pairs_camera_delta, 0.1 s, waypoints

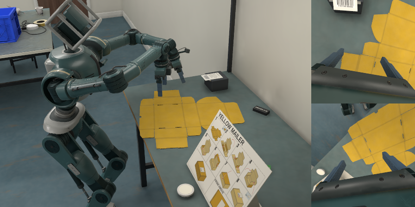R 33 -75 1780, 4 86 51, 19 -50 84, 110. L 156 -156 2150, 38 82 42, 3 45 -89, 110. Base. Camera 1090, -4 -86 -51

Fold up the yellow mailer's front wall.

R: position x=+0 y=+1 z=+1 | L: position x=+2 y=-2 z=+4 rotation rx=+1.9 ry=-0.2 rz=-0.6 | base forward=+0 left=+0 turn_left=+0.0
